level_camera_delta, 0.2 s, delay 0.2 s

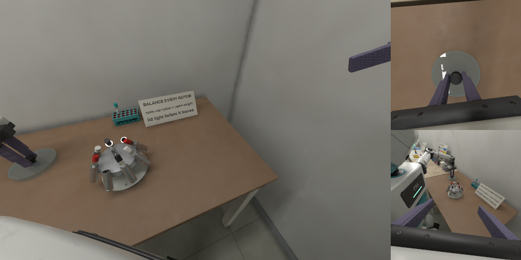R 249 59 162, -86 48 19, 26 8 96, 128. L -653 436 291, 0 100 0, -44 0 90, 33. Base. Camera 474, 0 69 73, 100 0 0

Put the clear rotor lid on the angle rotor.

L502494500500498500467 B500500500
